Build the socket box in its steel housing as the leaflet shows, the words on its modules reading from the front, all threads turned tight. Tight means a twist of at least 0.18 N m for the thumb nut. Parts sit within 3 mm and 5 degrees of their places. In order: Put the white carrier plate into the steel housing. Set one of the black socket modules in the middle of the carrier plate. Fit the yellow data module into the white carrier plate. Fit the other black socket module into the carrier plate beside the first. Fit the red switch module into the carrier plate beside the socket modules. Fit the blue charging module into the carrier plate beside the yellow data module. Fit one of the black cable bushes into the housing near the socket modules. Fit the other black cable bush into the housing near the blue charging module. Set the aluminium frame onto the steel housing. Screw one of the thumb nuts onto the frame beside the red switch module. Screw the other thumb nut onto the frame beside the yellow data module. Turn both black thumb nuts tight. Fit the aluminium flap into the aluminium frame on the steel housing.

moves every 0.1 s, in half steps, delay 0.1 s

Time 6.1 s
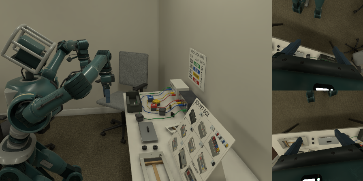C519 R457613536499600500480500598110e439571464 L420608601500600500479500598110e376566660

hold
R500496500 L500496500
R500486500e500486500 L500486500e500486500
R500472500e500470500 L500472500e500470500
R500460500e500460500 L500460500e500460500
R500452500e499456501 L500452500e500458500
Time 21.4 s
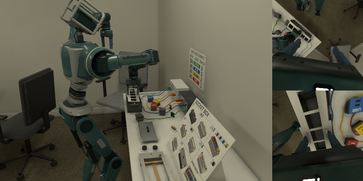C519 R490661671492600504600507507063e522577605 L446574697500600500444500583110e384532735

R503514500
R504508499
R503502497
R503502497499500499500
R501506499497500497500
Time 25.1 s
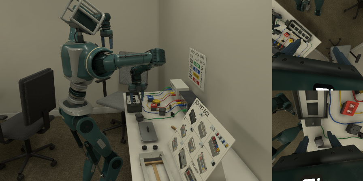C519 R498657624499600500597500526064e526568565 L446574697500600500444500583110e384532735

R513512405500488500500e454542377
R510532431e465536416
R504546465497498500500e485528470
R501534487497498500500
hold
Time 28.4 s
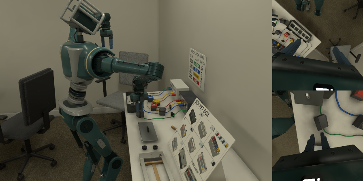C519 R502667615500600500592500540030e523582550 L446574697500600500444500583110e384532735

R510480550501488501534
R506488525
hold
R500500500
hold
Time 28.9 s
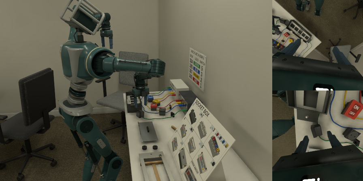C519 R504664622499600500589500545064e524581555 L446574697500600500444500583110e384532735

hold
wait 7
R500486500
R500474500
R500480500
hold
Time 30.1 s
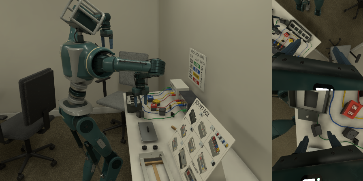C519 R504661622499600500589500545064e524579554 L446574697500600500444500583110e384532736

hold
hold
B499499500
B497495500
B493489500
B490484500
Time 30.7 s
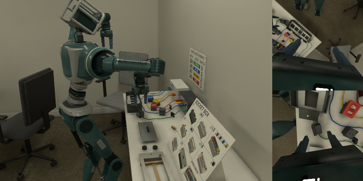C519 R504661621499600500589500545064e524579552 L446574696500600500444501583110e384532733

B487480500
B484475500
B482471500
B480468500
B478466500
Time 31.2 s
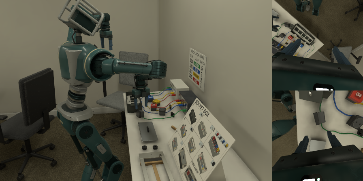C519 R504661605499600500589500545064e525579535 L447574680500600500444500583110e384532716

B477464500
B477464500
B478465500
B478465500
B479466500
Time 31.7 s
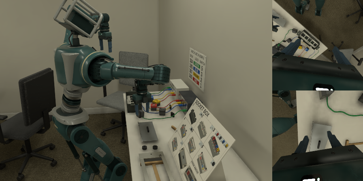C519 R504661584499600500589500545064e525579516 L447574659500600500444500583110e385532698

B481469500
B483473500
B485477500
B488482500
B491487500
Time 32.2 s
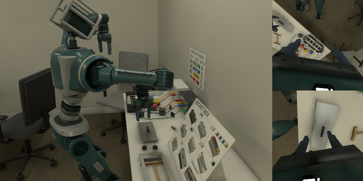C519 R505661564499600500589500545064e526579495 L448574639500600500444500583110e385532676

B495491500
hold
hold
hold
hold
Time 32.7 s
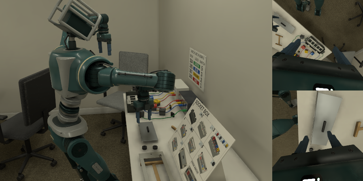C519 R505661560499600500589500545064e526579492 L448574635500600500444500583110e385532674

hold
hold
hold
R493506524492478494500
R488512548482456487500
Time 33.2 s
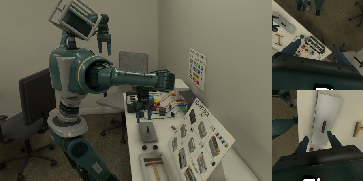C519 R505661560499600500589500545064e526579492 L448574635500600500444500583110e385532674

R487516566476444481500
R487516572476440479500
R485516573479438476500
R487514575483438474500e478498631
R488514576486438472500
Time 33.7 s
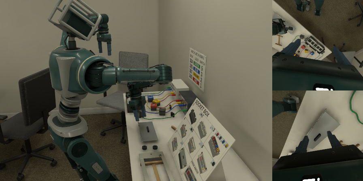C519 R501665579524596485551500586064e526581534 L448574635500600500444500583110e385532674

R488512579490438470500
R485512582495438469500
R485512582497438469500
R483514585500436469500
R483512585504438470500
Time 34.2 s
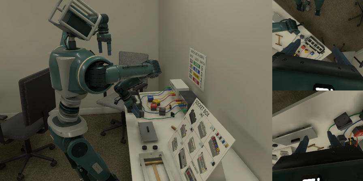C519 R498669599553585499501500600064e517581557 L448574635500600500444500583110e385532674

R484510578507444473500
R485508565509454477500
R491504537507474487500
R497502511503490497500
R500500500500498500500
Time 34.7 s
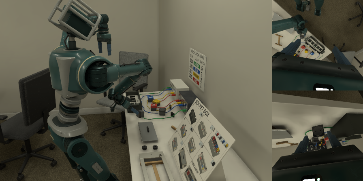C519 R494671617564571530457500590064e507583569 L448574635500600500444500583110e385532674

hold
R500500500
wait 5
R501500501
hold
hold
hold
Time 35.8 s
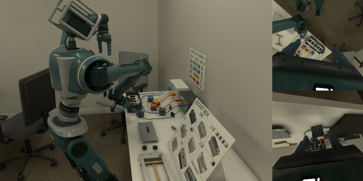C519 R494671617563571531456500590064e507582569 L448574635500600500444500583110e385532674

R516518507
R531534514499502501500
R535538516
R530532513e506528489
R518518507
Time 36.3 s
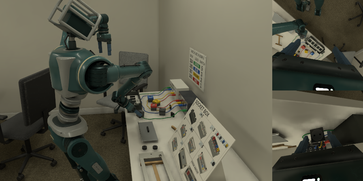C519 R500678620563571530457501590064e507586569 L448574635500600500444500583110e385532674

hold
hold
R499500501501500499460
R500500500501500499460
R499500499500500500460
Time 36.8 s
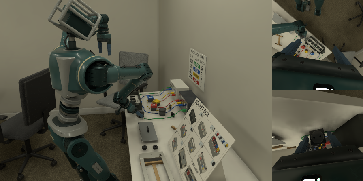C519 R502679621564571530457500590054e507589567 L448574635500600500444500583110e385532674

R500500500500500500460
R500500500500500500460
R500500500500500500490
R500500500500500500490
R500500500500500500490
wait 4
R499478499496508507500
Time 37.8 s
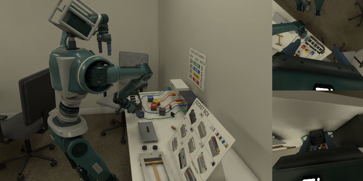C519 R502679621564571530457500590044e507588567 L448574635500600500444500583110e385532674

R497460494494518517500
R499468490491534531500
R494486486488548542500
R493494484491554548500
R490496482495554549500
